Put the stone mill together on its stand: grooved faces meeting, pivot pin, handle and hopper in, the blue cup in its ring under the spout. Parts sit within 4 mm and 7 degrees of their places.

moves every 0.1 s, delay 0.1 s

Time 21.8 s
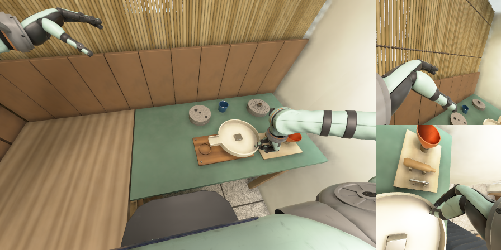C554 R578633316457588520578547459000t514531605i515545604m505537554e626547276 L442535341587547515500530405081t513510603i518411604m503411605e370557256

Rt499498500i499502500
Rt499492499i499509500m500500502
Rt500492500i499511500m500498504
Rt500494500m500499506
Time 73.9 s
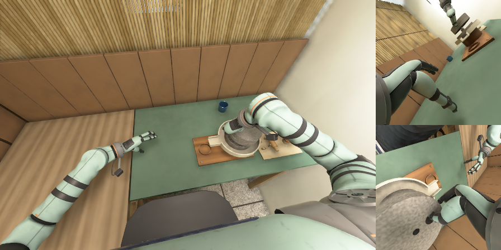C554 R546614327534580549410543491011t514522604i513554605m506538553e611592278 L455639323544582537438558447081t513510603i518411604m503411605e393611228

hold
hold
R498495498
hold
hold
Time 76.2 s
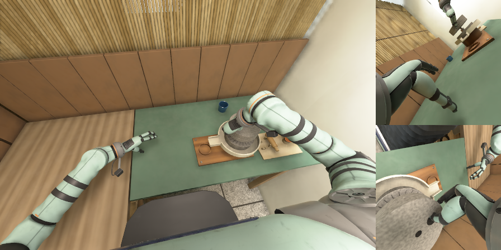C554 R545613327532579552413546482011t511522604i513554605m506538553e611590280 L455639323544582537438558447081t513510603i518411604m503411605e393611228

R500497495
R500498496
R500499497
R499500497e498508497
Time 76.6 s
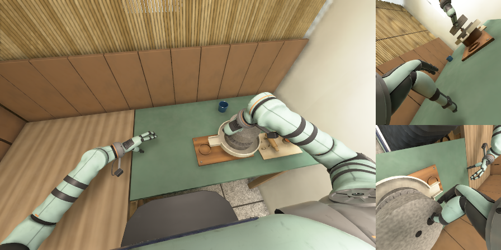C554 R546614327532579552413547482011t511522604i513554605m506538553e611591279 L455639323544582537438558447081t513510603i518411604m503411605e393611228

R499500497e497509496
R499500498501501498500e500504498
R499500498e501503499
R499501498501501498500e501503499
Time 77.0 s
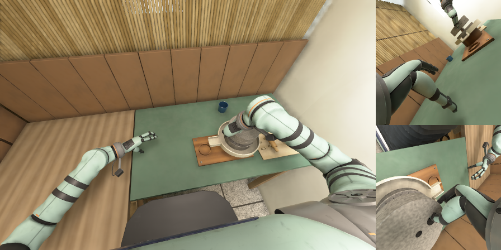C554 R546617327531579552413546483011t511522604i513554605m506538553e610595277 L455639323544582537438558447081t513510603i518411604m503411605e393612228

R499501498502501498500e501503499
R499501498501501498500e501504498
R500502499t497529488e501504498
R500495499e501500501
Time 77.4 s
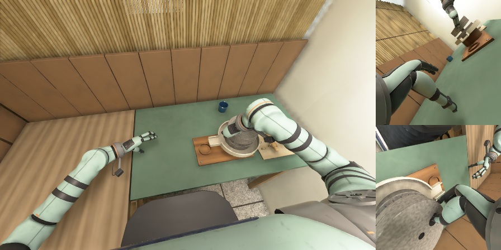C554 R546618327532579553412546485011t509522604i514554605m506538553e609596276 L455639323544582537438558447081t513510603i518411604m503411605e394612229

Re502498501
Re502499500
Re503499500
Re503499500
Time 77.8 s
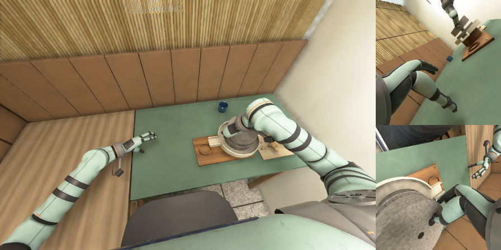C554 R546618327532579552412546485011t509522604i514554605m506538553e609597275 L455639323544582537438558447081t513510603i518411604m503411605e394612229

Re502499500
Re502500502
Rt499529488e502499501
R500496499501500499500e503500500
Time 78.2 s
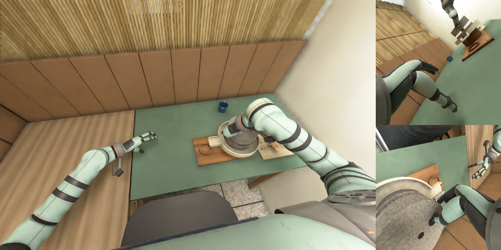C554 R546618327532579552412546485011t509522604i514554605m506538553e609597275 L455639323544582537438558447081t513510603i518411604m503411605e394612229

R500495498502500500500e504500497
R501495497502501501500e504501494
R501494497502501502500e504503493
R500495497502501501500e504503494
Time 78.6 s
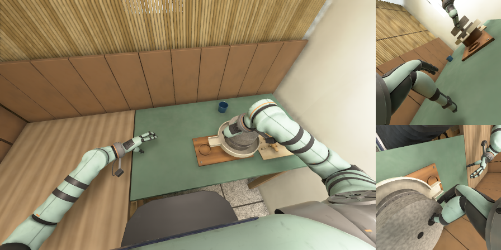C554 R546617327530579553411543486011t510522604i514554605m506538553e609597273 L455639323544582537438558447081t513510603i518411604m503411605e394612229

R500498497502500500500e504501497
R500500498e502502498
R499501499e500503499
R500502500e499503499
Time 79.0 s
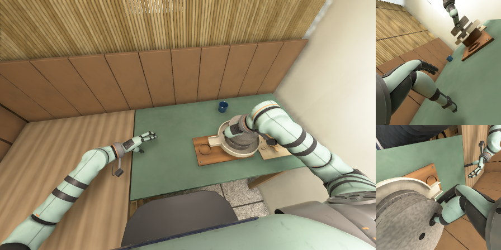C554 R546617326528579555410541487010t509522604i514554605m506538553e610598271 L455639323544582537438558447081t513510603i518411604m503411605e394612229

R500503499e500504498
R501504500t502528488e500504497
R501494500
R501493500500500499500
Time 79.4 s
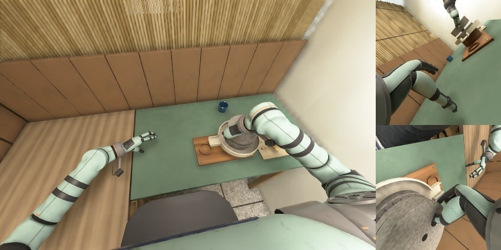C554 R546618327529578555410542488010t508523603i514554605m506538553e610599271 L455639324544582537438558447081t513510603i518411604m503411605e394612230

hold
hold
hold
hold
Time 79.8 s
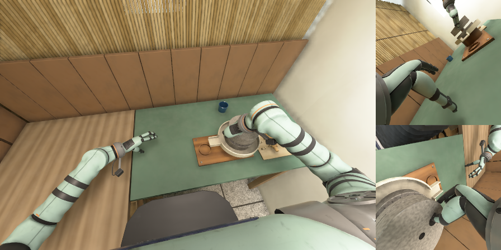C554 R546617326529579554410542487010t509523604i514554605m506538553e610598272 L455639323544582537438558447081t513510603i518411604m503411605e394612229

R500497499500500500500
R500496499500501501500
R500495498500501501500t502528489
R500495498499502502500
